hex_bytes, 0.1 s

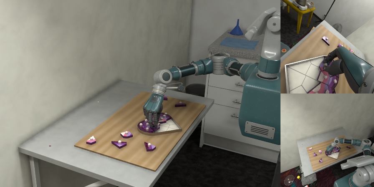R 86 804 1458, 2 100 -1, -46 0 -89, 5, tips 14 36 125, 23 55 126, 7 58 126, -10 43 56, -22 42 51. Base. Camera 849, 1 41 91, 100 -2 0

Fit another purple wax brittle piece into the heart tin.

7FE805817800800800FFF800800800800800800800800800800800800800800800800800800
